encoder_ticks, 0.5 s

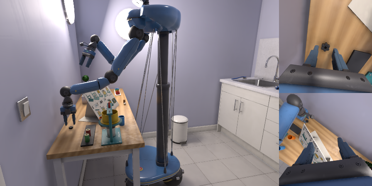R joints -45 41 99 0 -111 158, 509 214 422, 35 34 -87, 89 -43 18, 70. L joints 33 29 55 0 -83 80, 516 496 45, 0 0 -100, -92 -39 0, 42. Torso joints 829. Base. Camera -125 1470 526, 15 -96 -25, -99 -14 -2
1535,2519,3176,2046,782,3846,70,2421,2373,2671,2049,1102,2958,42,829,0,0,2048

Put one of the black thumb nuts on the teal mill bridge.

1535,2519,3175,2046,782,3846,70,2422,2398,2568,2049,1180,2957,40,829,0,0,2048
